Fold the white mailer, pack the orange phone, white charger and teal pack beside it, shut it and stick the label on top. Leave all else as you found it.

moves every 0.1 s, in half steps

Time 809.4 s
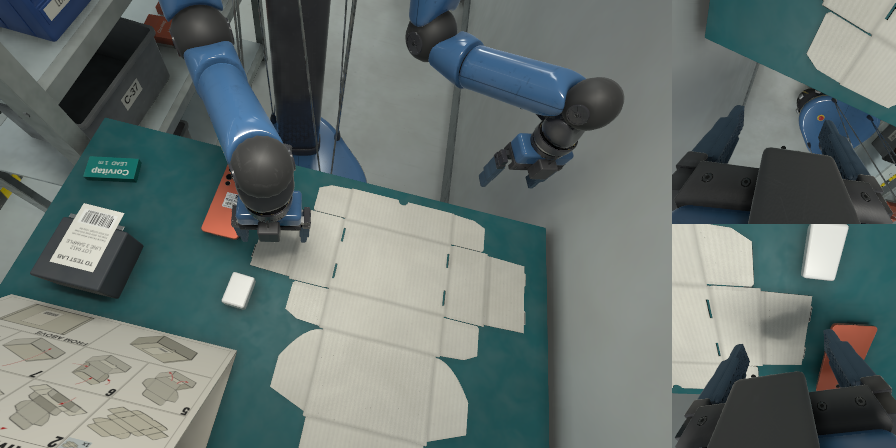C567 R488649307500600500400500499094e457606378 L607649340500600500400500499094e560614401

hold
L477502493499500498500
L441504481495500497500
L416504476
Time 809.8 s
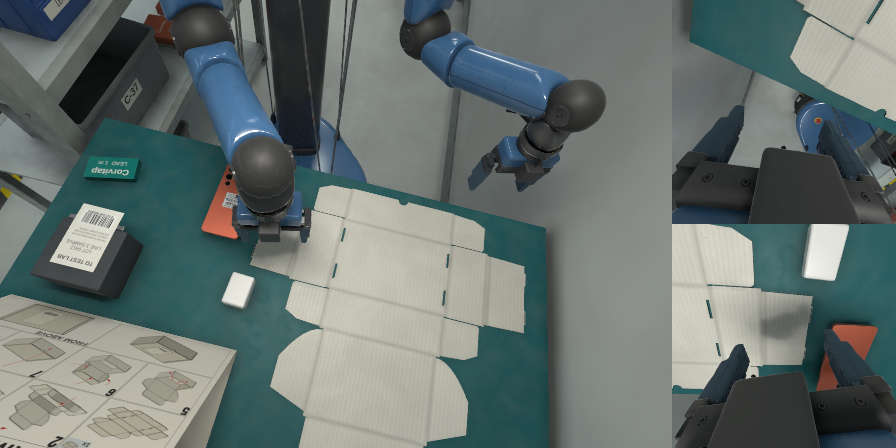C567 R488649306500600500400500499094e457606378 L598649337502600498400502499094e558615403

L407502478
L408498479501500502500
L411494480504500505500
L435494483504500505500
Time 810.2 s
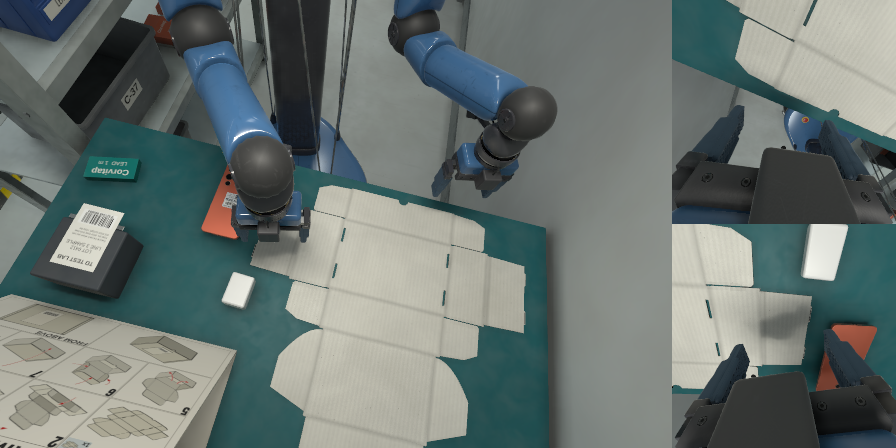C567 R488649307500600500400500499094e457606378 L579649333501600500400501499094e553615405

L472496491
hold
L500500500
hold
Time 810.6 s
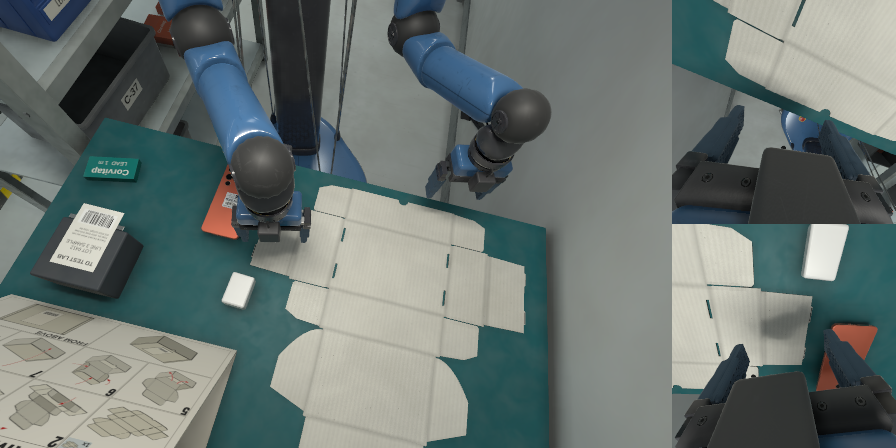C567 R488649307500600500400500499094e457606378 L577649332500600500400500499094e552615404

R500494500 L500494500
R500480500e500482500 L500480500e500482500
R500464500e500464500 L500464500e500464500
R498452501e500456500 L498454501e500456500
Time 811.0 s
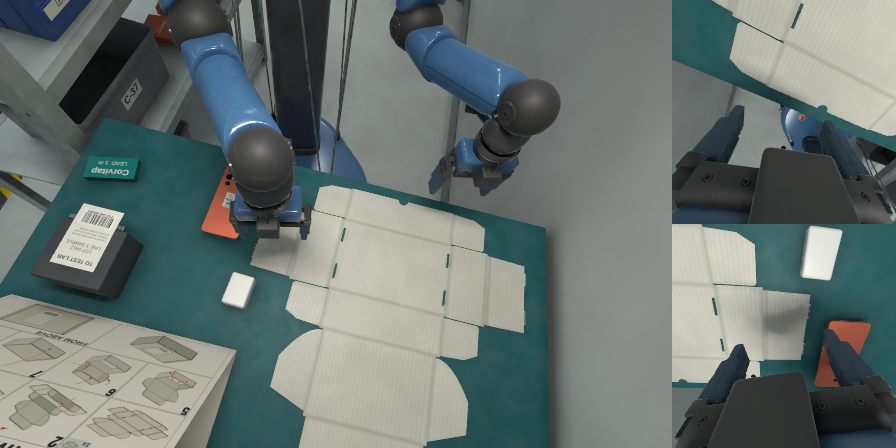C567 R488643306500600500400500499094e457602378 L577643332500600500400500499094e552611404

R500450503e500458500 L500450503e502458499
R501454502e500458500 L501452502e502458499
R500462500e500460500 L500460500e500458500
R500474500e498462501 L500474500e498462504
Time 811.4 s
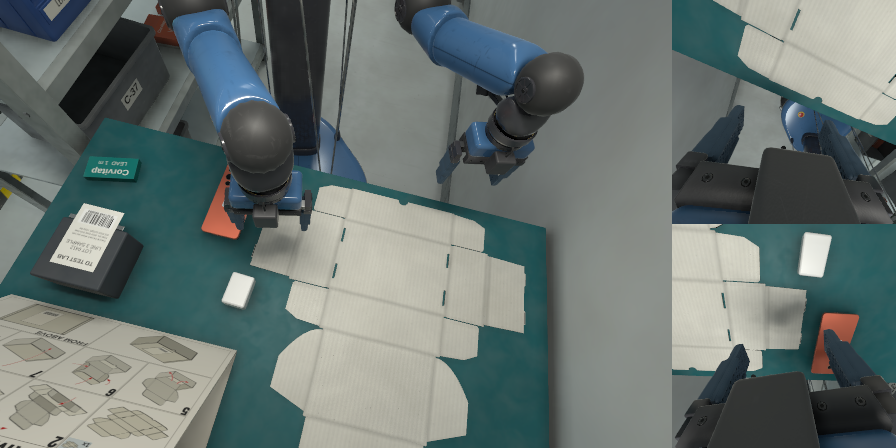C567 R488633307500600500400500499094e457593378 L577633332500600500400500499094e553602404

hold
hold
hold
hold
hold
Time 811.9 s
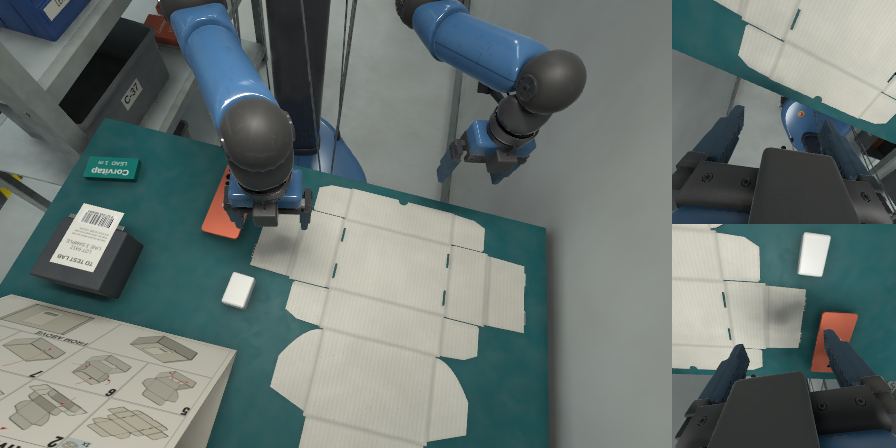C567 R488633307500600500400500499094e457591378 L577633332500600500400500499094e552600404

B500501499
B500506497
R500498500 B499514493
B499523489
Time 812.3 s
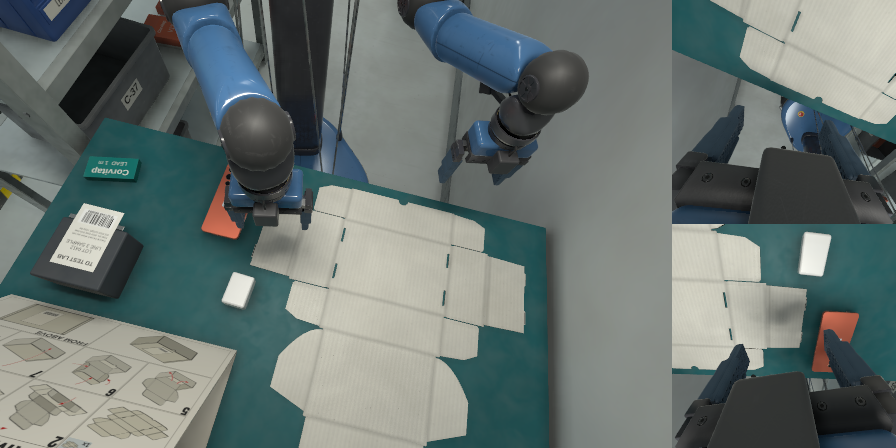C567 R489633307500600500400500500094e459591379 L578633332500600500400500500094e555600404

L506502501 B499531485
B499538481
B499544478
B499548476
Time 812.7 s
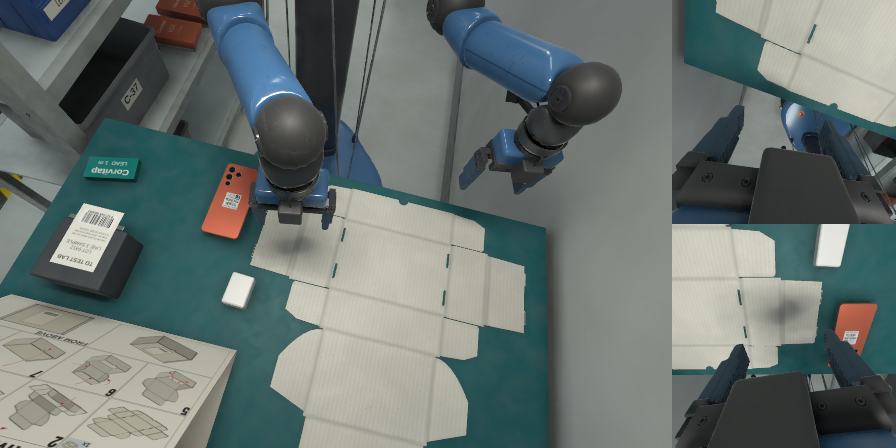C567 R499633308500600500400500506094e472591381 L589633328500600500400500506094e569600401

B499551474
B500552473
B500552474
B499550475
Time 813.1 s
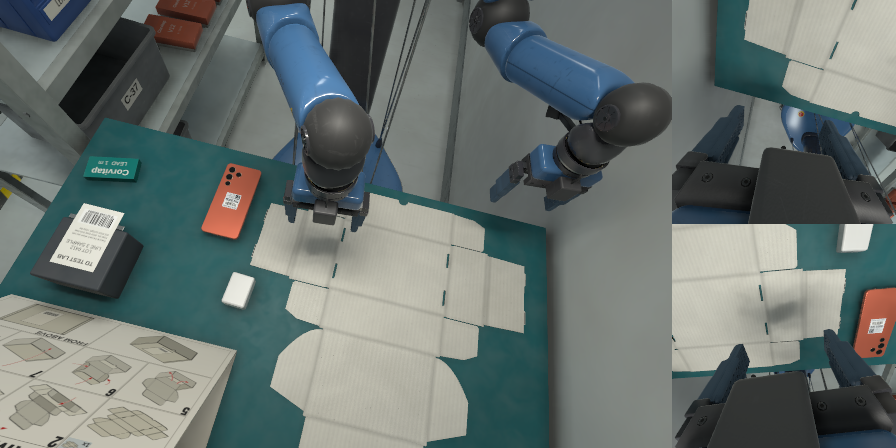C567 R511633308500600500401500514094e491591383 L603633320500600500401500514094e589600395

B499547476
B499543478
B499537481
B499530485
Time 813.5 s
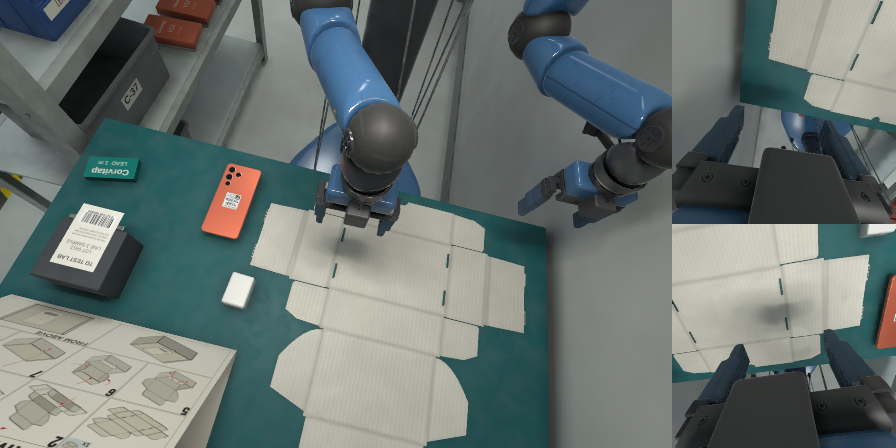C567 R522633307500600500402500520094e506591384 L614633314500600500402500520094e605600389

B499521489
B499513493
hold
hold
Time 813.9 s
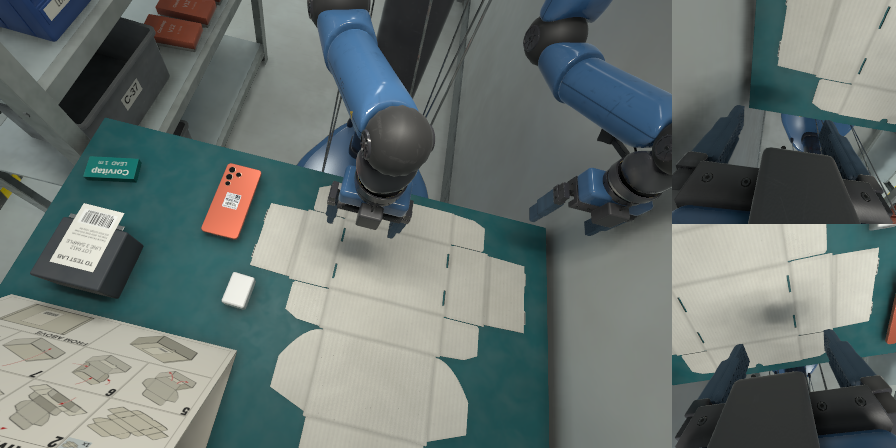C567 R526633307500600500403500523094e512591384 L618633311500600500403500523094e611600387

hold
hold
hold
hold
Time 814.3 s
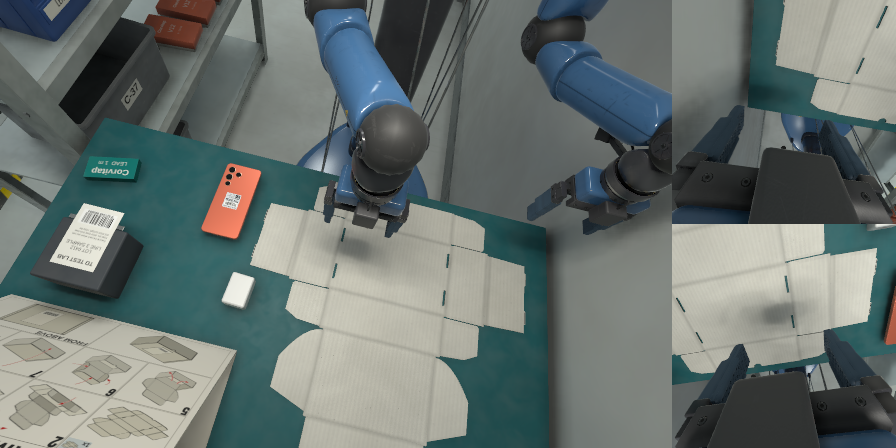C567 R525633307500600500403500523094e511591384 L617633311500600500403500523094e610600387

hold
hold
hold
R484510493498484501496 L486508486498500501500
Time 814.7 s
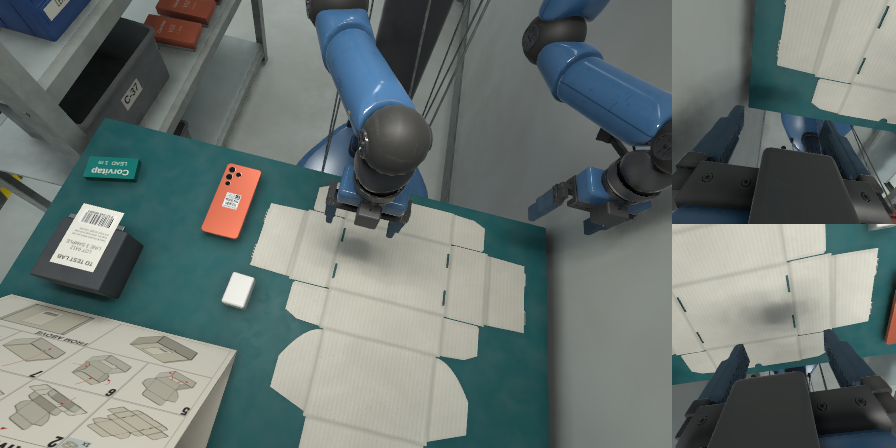C567 R525633307500600500403500523094e511591384 L617633311500600500403500523094e610600387

R472520484498468501492 L475520469
R468522480498464504500 L470524463497500503500
R468522480498464504488 L468522461
R466522481498464504500 L471522462497500503500
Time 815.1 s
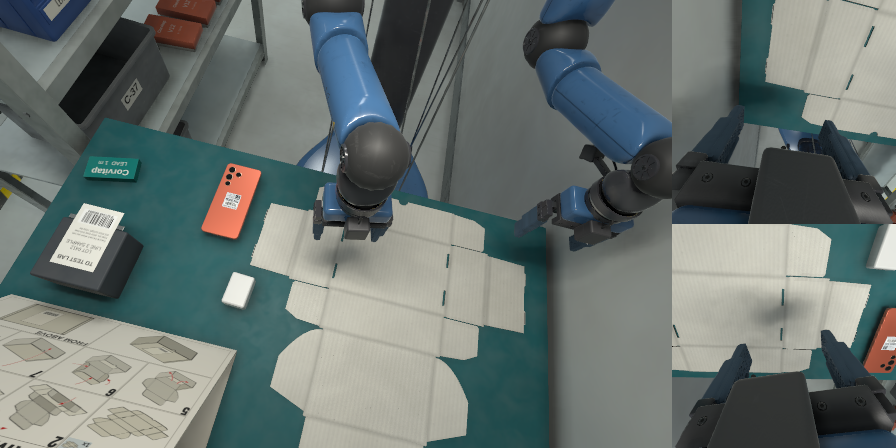C567 R518638303498600499400498497082e510590383 L611638304498600498403499523094e610599382

R466522481497464503496 L471522464497500503500
R469522481497464503500 L471520464495500504500
R469522481498464504496 L471520464
R468522482498462504500 L471522464497502503500
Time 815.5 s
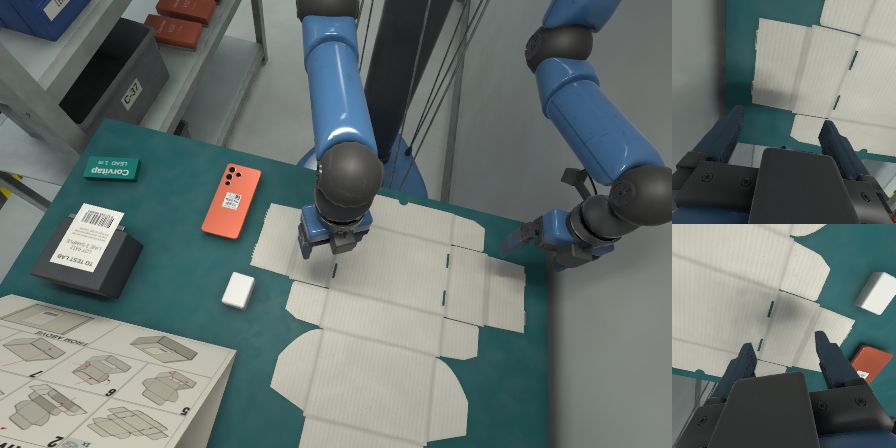C567 R511643299496600496405495469074e507589381 L604643295496600496403497523094e609597376

R468522482497462503496 L470524463495502504500
R468522480497464503500 L470522463
R468522480498464504496 L471520464497500503500
R466522481498464504500 L471520464497500503500
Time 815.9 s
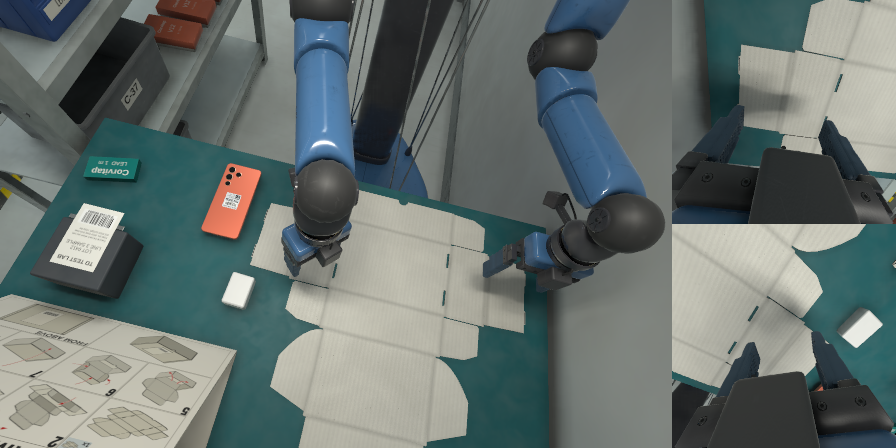C567 R504648295496600494418493443066e505587378 L598648287494600494403496524094e607595370

R469522481497464503496 L471522464495500504500
R469522481497464503500 L471522464
R469522481497464503496 L470520463497500503500
R469522481498464504500 L470520463495500504500
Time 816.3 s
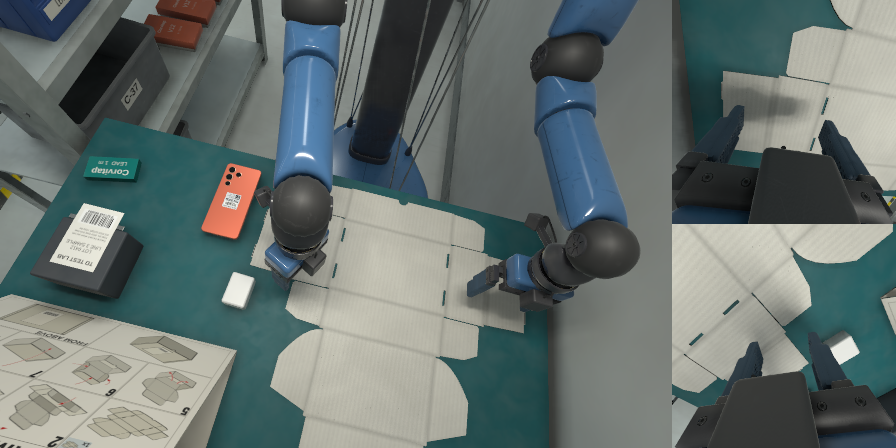C567 R497653290496600491437491423058e502586375 L591653279492599492403494524094e605592363

R468520480498464504496 L471522464
R469520481497464503500 L471522464497500503500
R469522481497464503496 L470520463495500504500
R469522481497464503500 L471520464
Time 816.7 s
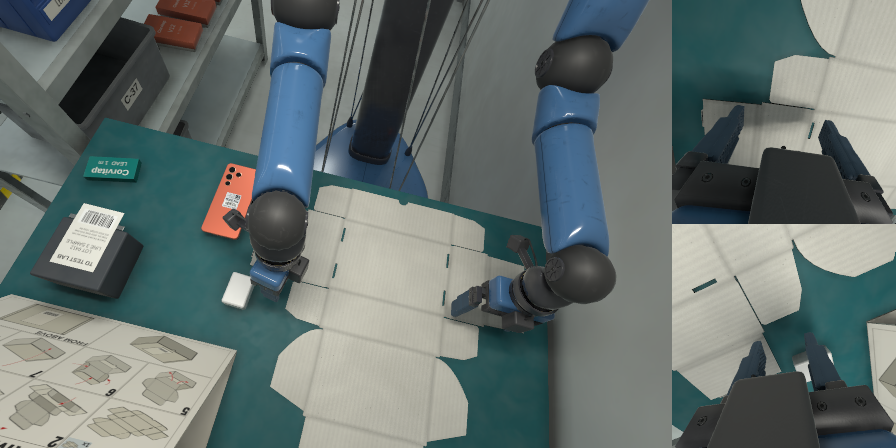C567 R490659286496599489461488408050e499582370 L584658271490599490403493524094e602588355

R470520483497466503500 L473520467497500503500
R481512490497480503500 L484512480
R495502497498494501500 L495502494
hold
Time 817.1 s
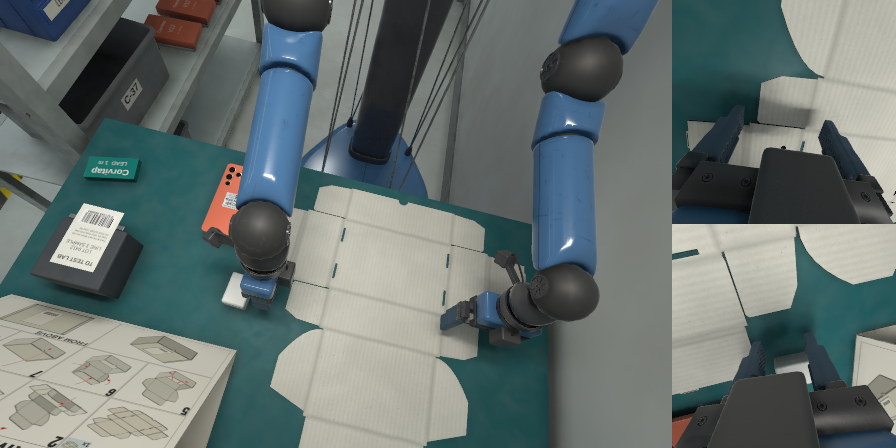C567 R486662283497599487477486404050e497579367 L580661266489599488403492524094e600584350

hold
hold
hold
R500520500 L502520499501500502500
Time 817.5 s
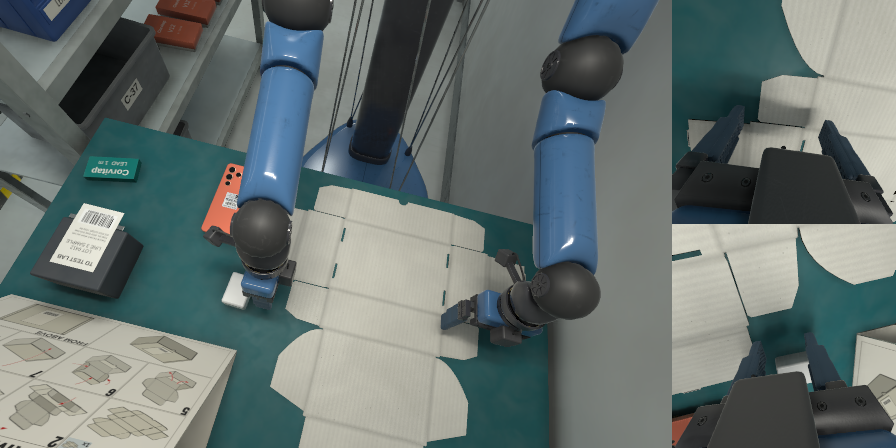C567 R486661284497599486477486404050e497580367 L581661266489599488403492524094e600584350

R503538500501500502500 L503536500
R503532500 L504530502
R504516502 L504516502
R508506516 L508508516
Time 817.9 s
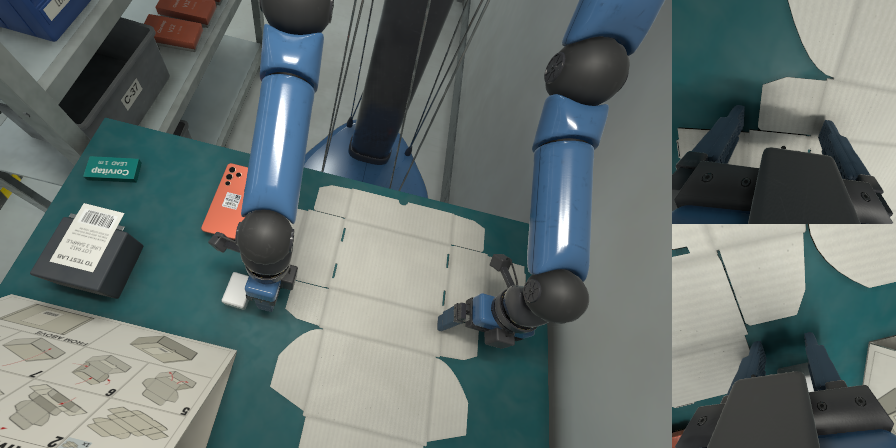C567 R486668284496599487477487404050e497576364 L581667266488599489403491524094e600583347

R515500531 L514502533
R520500540 L520502543
R521500542 L521502545
R521502542 L521502542
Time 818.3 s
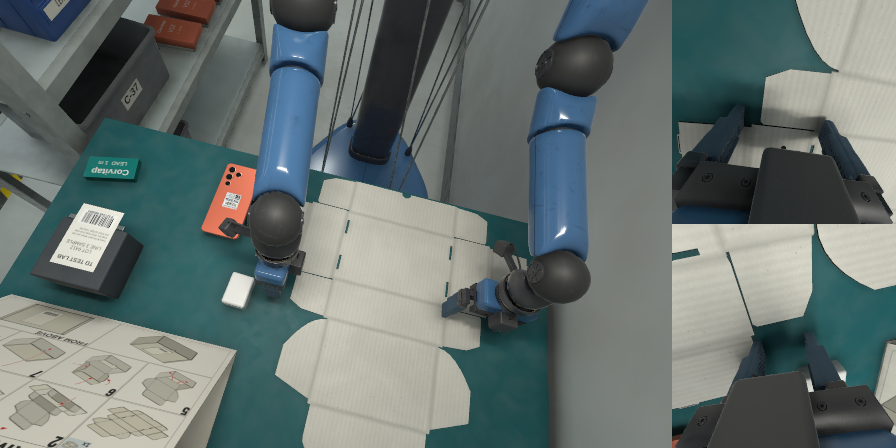C567 R490668291496599487477486404050e499585375 L585667274488599488403491524094e603589357

R523498538 L519500536
R540480521502500499500 L510490518
R562464506504498499500 L502478499
R583472504509500498500 L497482490504500499500
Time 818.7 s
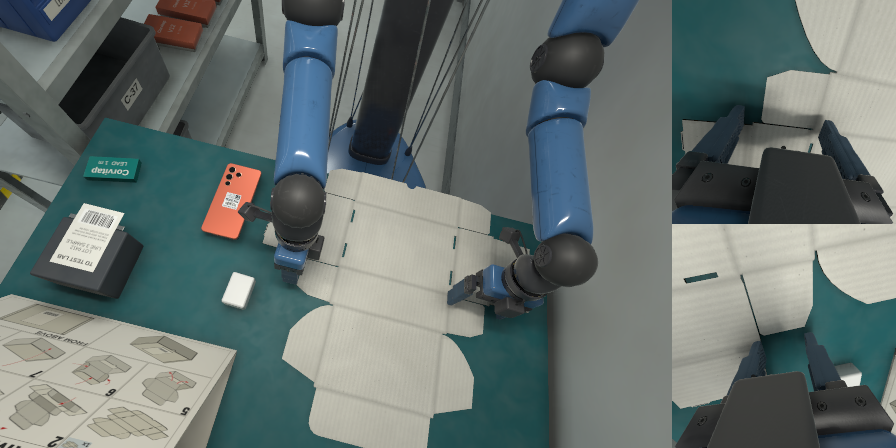C567 R499664296497599488478488403050e503590382 L587665278488599488403491524094e604592362

R599492507510500497500 L495496491512500498500
R607502508510500497500 L495502491513500497500
R608504510510500497500 L495500491512500498500
R607502511510500497500 L495500494512500498500
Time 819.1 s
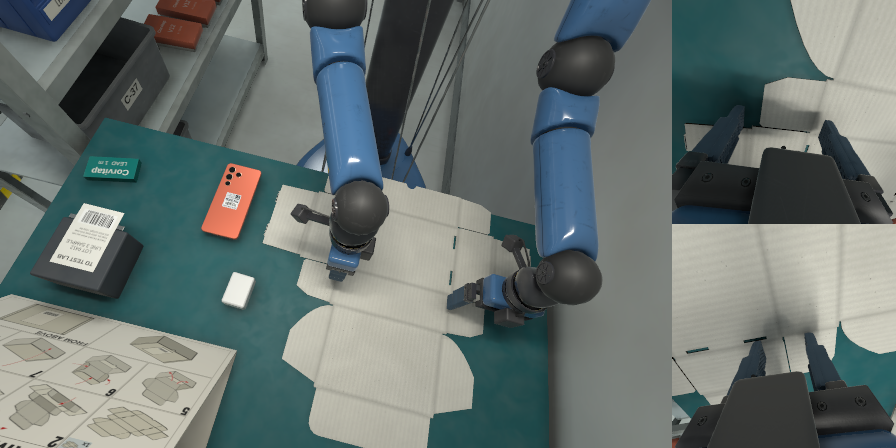C567 R522663298498600496477496403050e511587378 L586665276490599497403491523094e603588355

R603502512509500498500 L496500495510500497500
R596514510506500498500 L497498497506500498500
R580528507
R547532503
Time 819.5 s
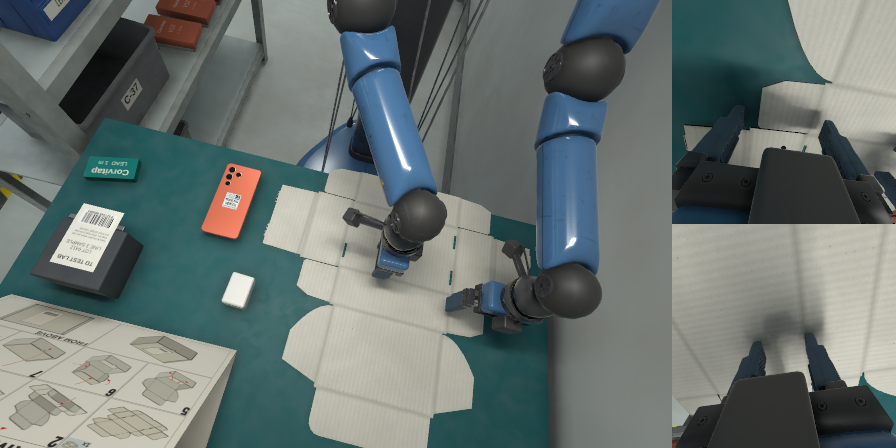C567 R543667300499600501477500403050e521581372 L586665275491600502403491523094e602585350

R514528501
R501518502
L499502498
hold
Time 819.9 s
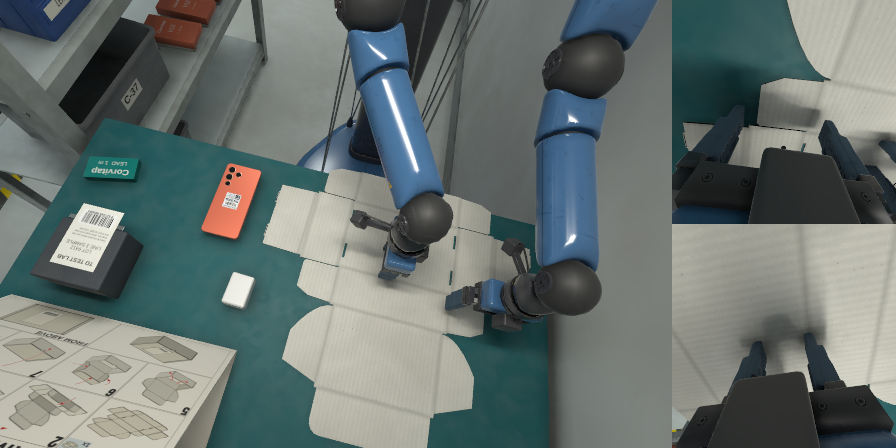C567 R545668300500600500477500403049e522579369 L585664276491600502403491523094e602585350

R500518503
hold
hold
L502502496
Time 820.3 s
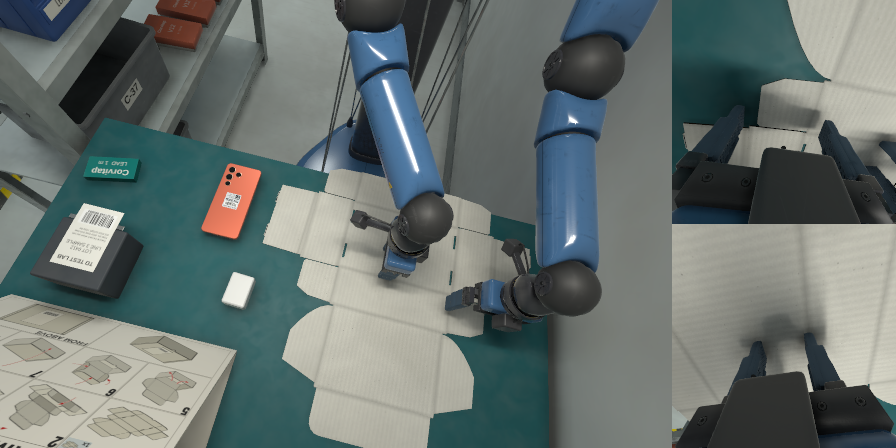C567 R545668300500600500477500403049e522579370 L585664276491600502403491523094e602585350

L502504493
hold
L502502496
hold
hold
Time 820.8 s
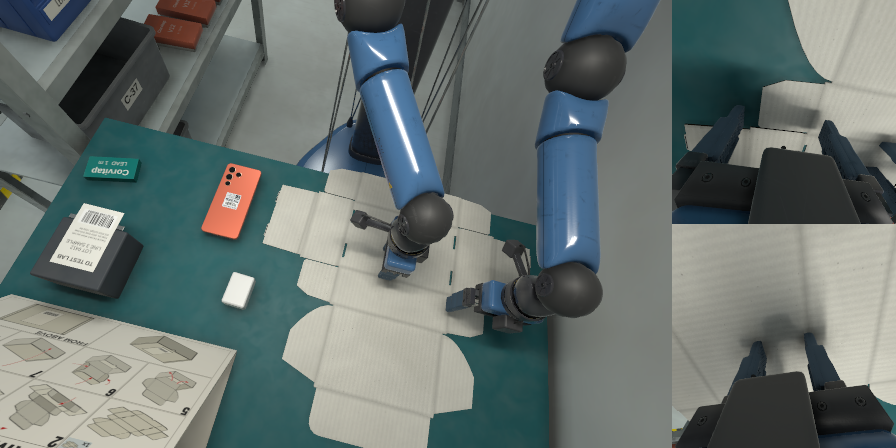C567 R545668300500600500477500403049e522579370 L586665275491600502403491523094e602585350

L495512497
L487522497
L489522499
L490516498
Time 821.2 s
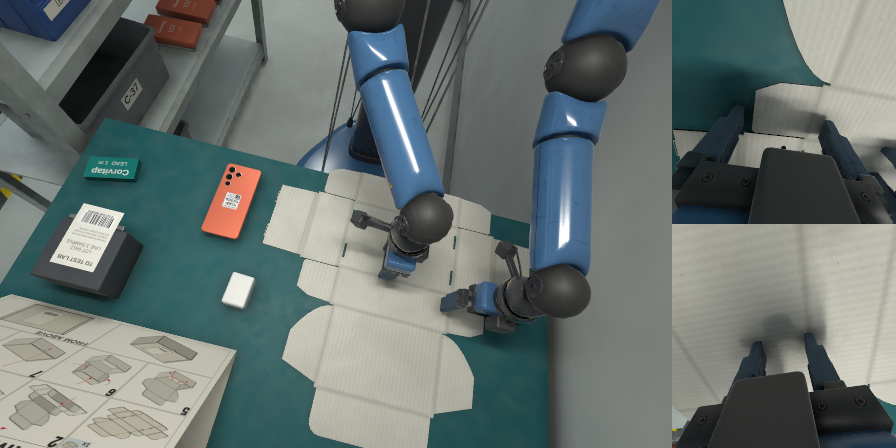C567 R545668300500600500477500403049e522579370 L584668275491600502403491523094e601584349

L484510500
L474510503
L478508502
L487506500
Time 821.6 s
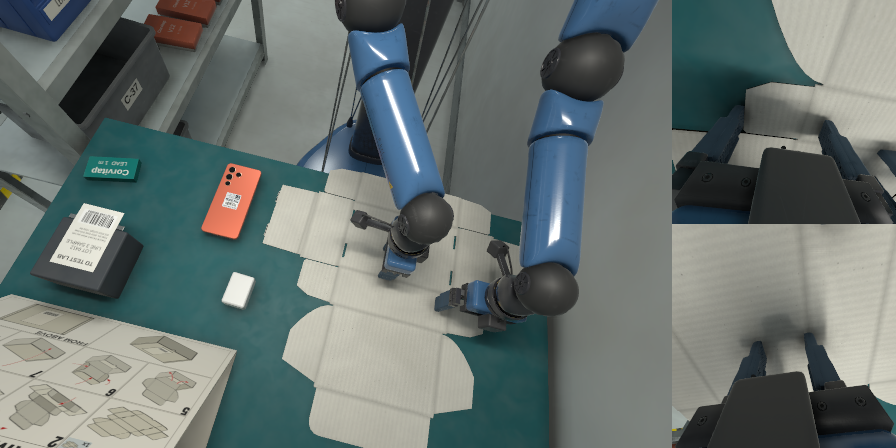C567 R545668300499600500477500403049e522579369 L582668276493600501403493523094e599583349

L490492500
L488476502
L483464501
L477462503
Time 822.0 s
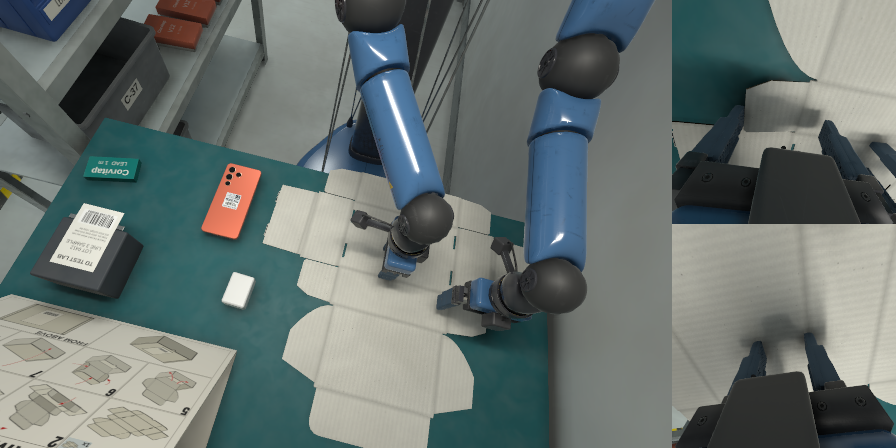C567 R545668300499600500477500403049e522579370 L581663276493600501403493523094e600585351

L473466504
L467472507
L454482509498502504500
L443490513495504507483
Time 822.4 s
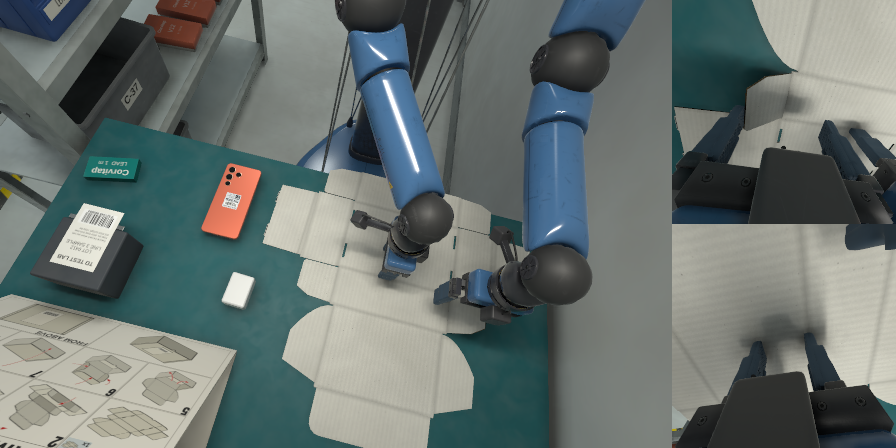C567 R545668300499600500477500403049e522579369 L576655277494600500403494523094e598587354

L439504514492504509500
L442518511490504510466
L446536510490504513500
L454554509490502516460
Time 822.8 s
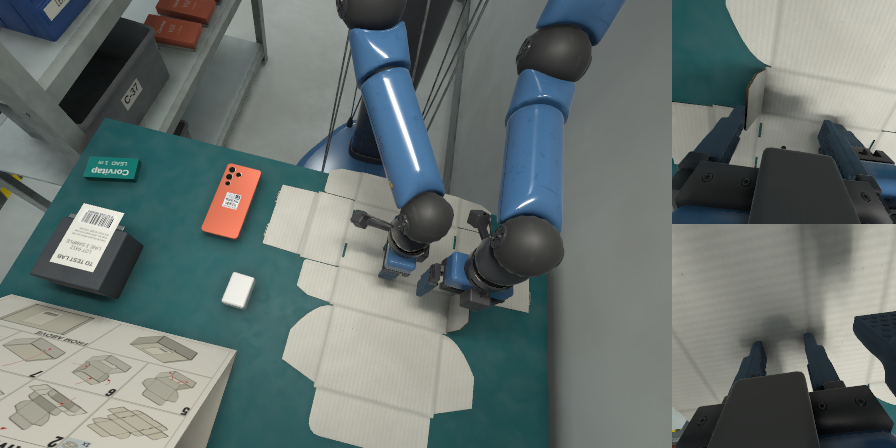C567 R545668300500600499477499403048e523578369 L566650280496600491403498524084e595589359

L464574506495502517460
L481588502501504514469
L493570495
L496538495
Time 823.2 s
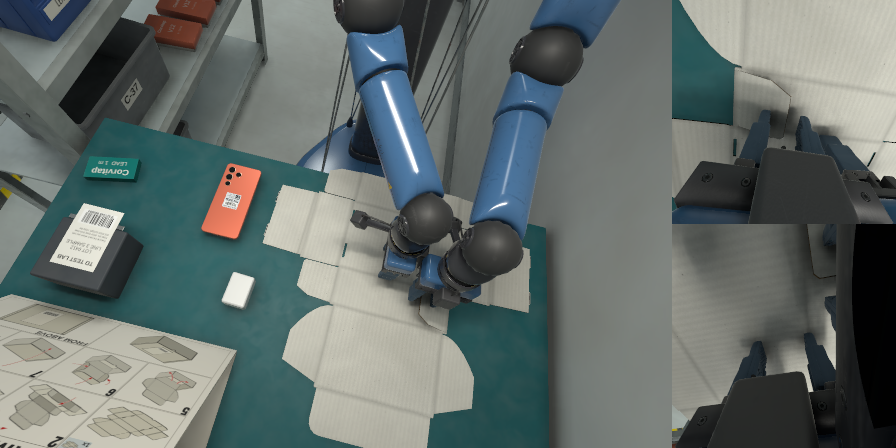C567 R545668300500600500477500403049e522580370 L560664281490599490404493526034e594590361

L497520500
L503502500
L521472504
L544448513
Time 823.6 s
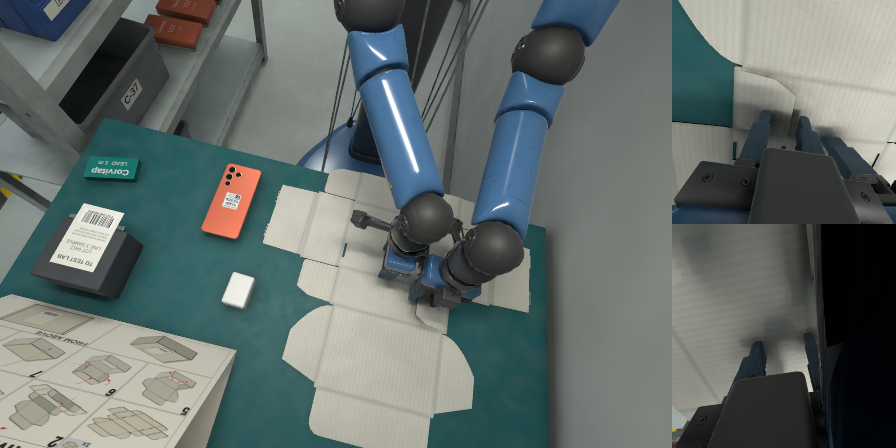C567 R545668300500600500477500403049e522580370 L561663282488599489404491525034e595591362

L562456535499500498500
L570478557494500499497
L546494576494500499500
L518504591496500498486
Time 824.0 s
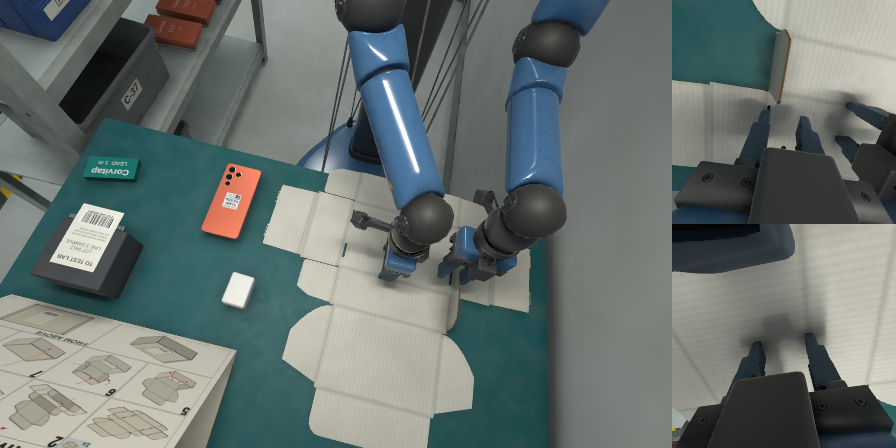C567 R545668300499600500477500403050e522579369 L574656294489598486403493525034e602598378

L501508597496500498500
L497508598496500498483
L496508596495500497500
L497508598496500498500
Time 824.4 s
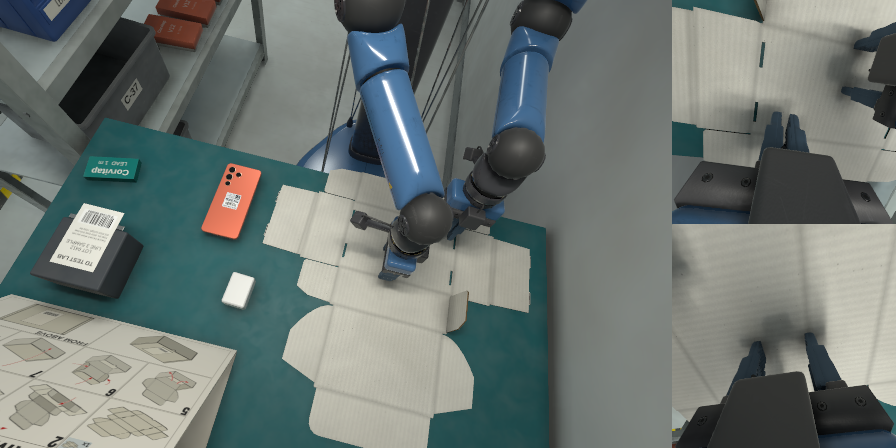C567 R545668300500600500477500403050e522579369 L573657316491598482403496525008e609601400

L499508597496500498500
L497508595496500498500
L497510595496500498500
L496514593496500498503
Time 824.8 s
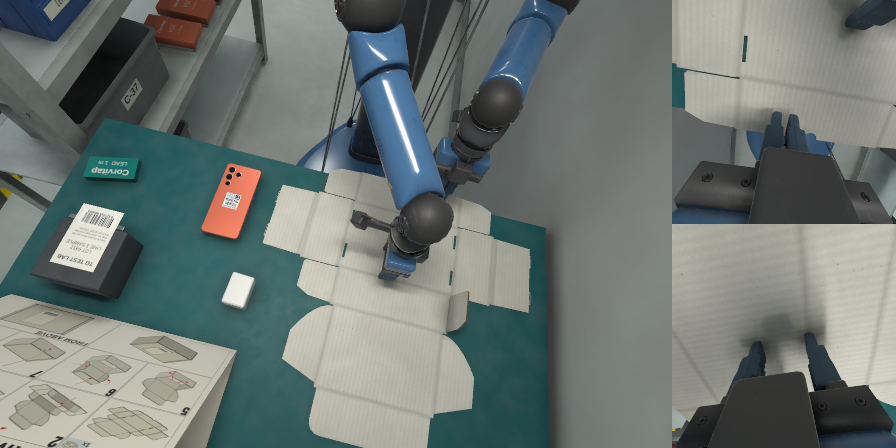C567 R545668300500600500477500403050e522579369 L573659338493597478403498525008e620598418

L497534575496500498503
L498552551497500500503
L500540526500500500503
L499514506500500500497
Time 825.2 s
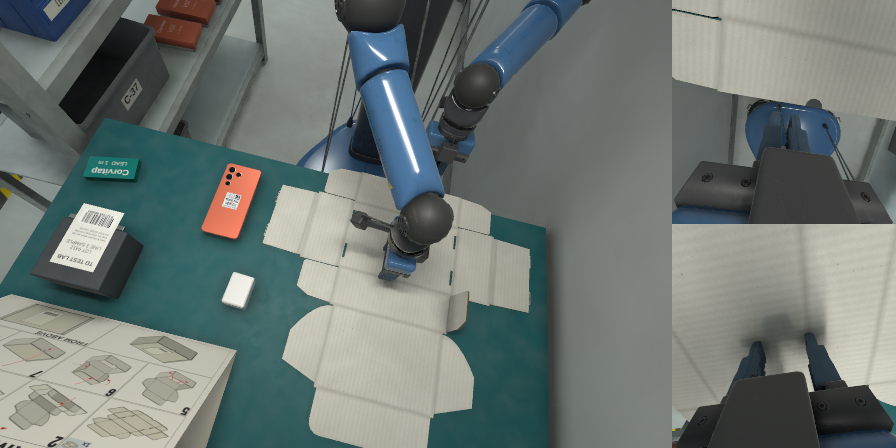C567 R545668300500600500477500403050e522579369 L572667351494597475403500525011e629596423

L500502497
hold
hold
hold
L499526496501498502500
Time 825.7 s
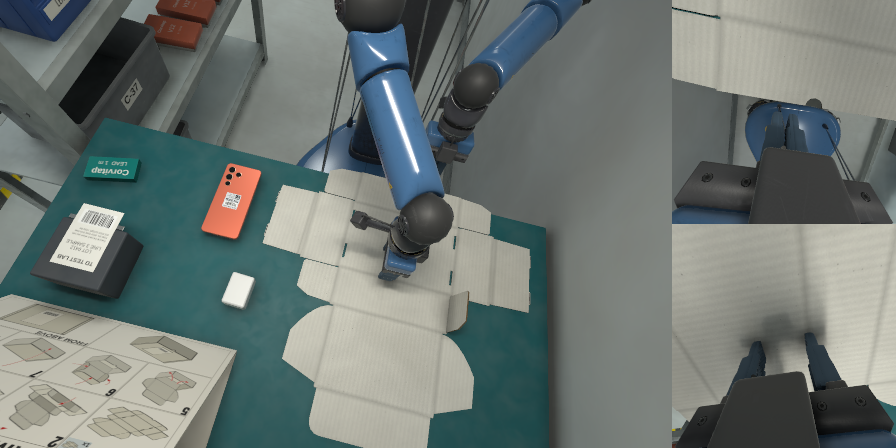C567 R545668300500600500477500403050e522579369 L572667351494597475403500525007e629596423

L497548490
L496534480
L494508474
L496484480497500500500
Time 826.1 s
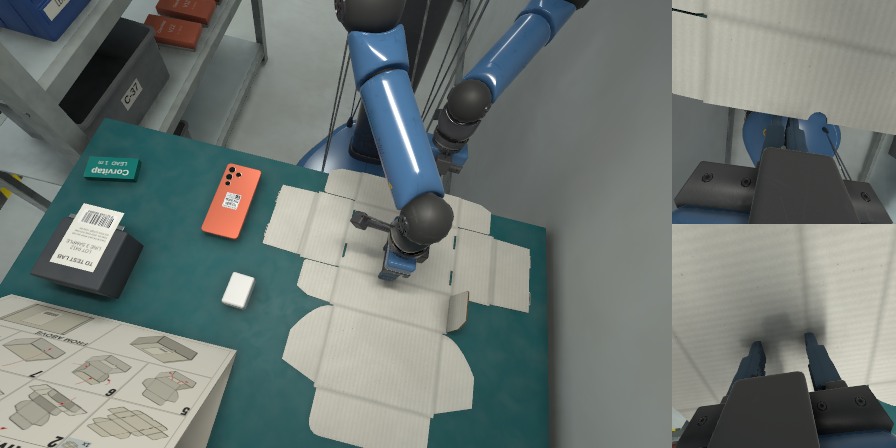C567 R545668300500600500477500403050e522579370 L571673348494597475403500524007e626597420

L497466487494500502500
L496454480490500503500
L493448469487500503500
L489444455485500504500
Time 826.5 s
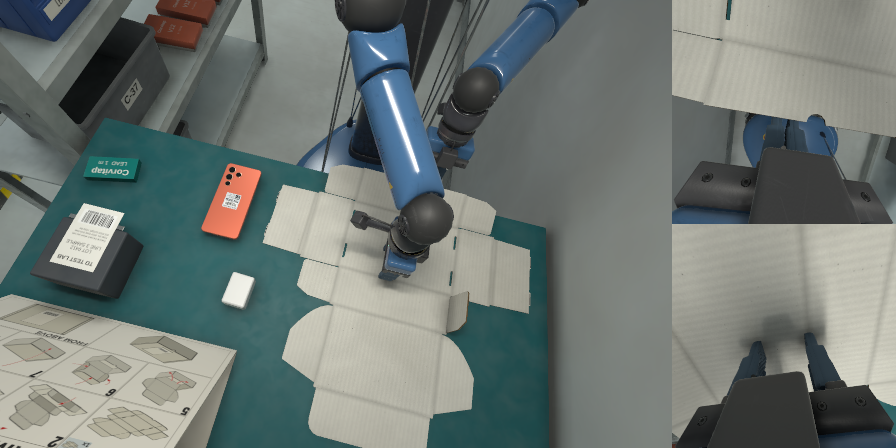C567 R545668300500600500477500403050e522579369 L571664345493595469403500524007e627596422

L485448443485500504500
L484462436485500504500
L484476436485500504500
L485488440487500503500
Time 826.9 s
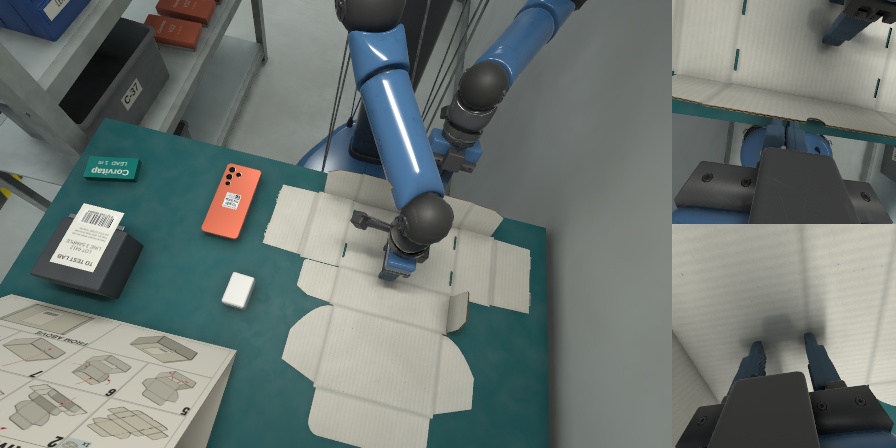C567 R545668300500600500477500403050e522579369 L568656334490591460403500524007e624598419

L487496443491500502500
L490504449
L494508461500500500500
L523504499513500497500
